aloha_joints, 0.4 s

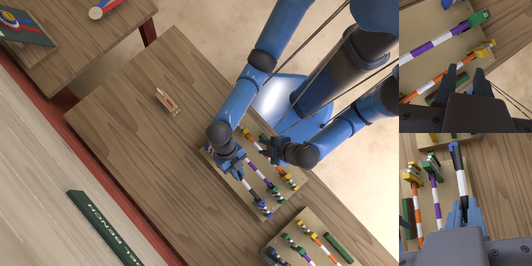R joints -33 30 83 33 -94 -63, 495 203 235, -9 59 -80, 97 23 6, 12. L joints 9 -18 136 29 -103 -20, 361 155 189, 27 -43 -86, -41 -86 30, 28. Torso joints 759. Base. Camera 658 224 1506, -8 -16 -98, -90 44 0
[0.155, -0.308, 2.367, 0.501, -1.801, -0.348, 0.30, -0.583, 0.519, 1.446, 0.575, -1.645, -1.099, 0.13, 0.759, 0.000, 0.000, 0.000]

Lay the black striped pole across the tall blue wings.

[0.156, -0.308, 2.367, 0.502, -1.802, -0.348, 0.30, -0.607, 0.570, 1.337, 0.577, -1.657, -1.103, 0.00, 0.759, 0.000, 0.000, 0.000]
